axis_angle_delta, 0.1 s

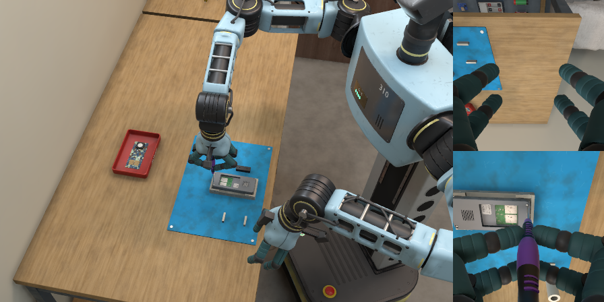R 496 -65 86, 0 -1 -100, 89 -45 0, 3, tips 18 -10 107, 19 9 108, -19 5 109, -19 -5 109. L 478 232 177, 31 -17 -94, 49 87 0, 58, tips 19 37 131, 19 -36 131, -19 -37 131, -19 36 131. Base. Camera 707 680 1135, -19 -59 -79, -95 31 0

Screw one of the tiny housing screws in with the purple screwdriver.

right position: 1.2 -0.2 0.0; rotation: 0.00 0.00 1.00 38.5; gripper: 0.0; thumb: 0.0 1.0 -0.8; index: 0.6 -1.5 -1.3; middle: 0.0 -1.7 -1.7; ring: 0.0 1.7 -1.7
left position: 0.0 0.0 0.1; gripper: 5.8; thumb: 0.0 0.0 0.0; index: 0.0 0.0 0.0; middle: 0.0 0.0 0.0; ring: 0.0 0.0 0.0
